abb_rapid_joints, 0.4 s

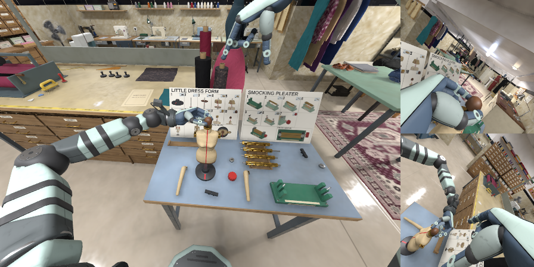R joints 154 12 42 51 6 -88 -50, 479 -66 531, 0 1 -100, 27 96 0, 58, tips 13 -8 104, 13 87 104, 5 37 62, -8 34 55. L joints 95 48 83 97 -6 -37 3, 492 11 331, -55 -84 -1, -84 55 0, 11, tips 14 -22 104, 13 -55 105, 5 -37 53, -9 -37 47. Torso joints 733. Base. Head 5 44. Camera 136 7 620, 71 6 -70, 8 -100 0
T_ROB_R: MoveAbsJ [154.4,11.9,42.3,51.1,6.1,-87.9,-50.5], vmax, fine, tool0;
T_ROB_R: g_MoveTo 57.8;
T_ROB_R: Set_thumb [12.8,-8.4,103.9];
T_ROB_R: Set_index [12.6,87.3,104.4];
T_ROB_R: Set_middle [5.2,36.7,62.4];
T_ROB_R: Set_ring [-8.4,33.6,55.0];
T_ROB_L: MoveAbsJ [95.4,47.9,82.8,97.1,-5.7,-37.0,3.3], vmax, fine, tool0;
T_ROB_L: g_MoveTo 11.4;
T_ROB_L: Set_thumb [13.6,-22.2,104.3];
T_ROB_L: Set_index [13.2,-55.1,105.1];
T_ROB_L: Set_middle [5.0,-37.3,53.1];
T_ROB_L: Set_ring [-9.0,-36.6,46.8];
Set_torso [733.2];
Set_base [0.0,0.0,0.0];
Set_head [4.6,44.3];

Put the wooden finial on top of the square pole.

T_ROB_R: Set_thumb [12.9,-8.5,104.2];
T_ROB_R: Set_index [12.5,87.2,104.7];
T_ROB_R: Set_middle [5.5,36.2,62.7];
T_ROB_R: Set_ring [-8.4,33.4,54.4];
T_ROB_L: MoveAbsJ [94.7,47.8,82.5,96.8,-6.1,-37.7,3.2], vmax, fine, tool0;
T_ROB_L: g_MoveTo 0.0;
T_ROB_L: Set_thumb [14.7,-32.5,102.0];
T_ROB_L: Set_index [14.6,-44.1,102.0];
T_ROB_L: Set_middle [5.0,-37.4,53.1];
T_ROB_L: Set_ring [-8.9,-36.6,46.9];
Set_base [-0.1,-0.2,0.0];
